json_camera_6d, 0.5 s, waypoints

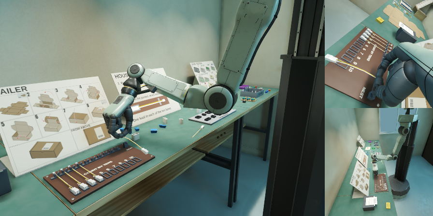R -155 112 802, 6 98 21, -68 20 -71, 0, tips 24 49 129, 27 63 130, 8 54 76, -13 52 68. Base. Camera 1157, -2 -96 -26
{"arm": {"position": [-0.155, 0.112, 0.802], "rotation": [0.731, 0.100, -0.676, -0.680, 0.197, -0.706], "gripper": 0.000, "thumb": [0.024, 0.049, 0.129], "index": [0.027, 0.063, 0.130], "middle": [0.008, 0.054, 0.076], "ring": [-0.013, 0.052, 0.068]}, "base": [0.000, 0.000, 0.000]}

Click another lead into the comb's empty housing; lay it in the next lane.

{"arm": {"position": [-0.243, 0.133, 0.735], "rotation": [0.732, 0.100, -0.673, -0.678, 0.190, -0.710], "gripper": 0.000, "thumb": [0.026, 0.060, 0.121], "index": [0.027, 0.053, 0.124], "middle": [0.008, 0.054, 0.075], "ring": [-0.013, 0.051, 0.068]}, "base": [0.000, 0.000, 0.000]}
